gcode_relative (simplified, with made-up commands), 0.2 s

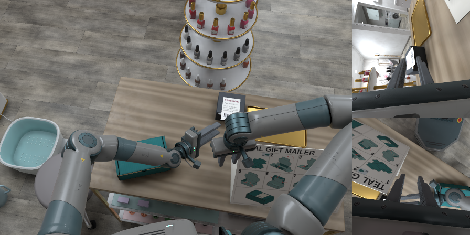R 390 -275 265, 0 0 -100, 0 100 0, 36. L 584 -303 114, 45 -84 -30, -37 13 -92, 30. Base. Camera 34 -37 1339, 46 -8 -88, -20 -98 -1

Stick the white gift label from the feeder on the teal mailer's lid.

T2 G91 G1 X-1.0 Y-24.3 Z-14.0 A-0.2 B-1.4 C0.0 S30.0
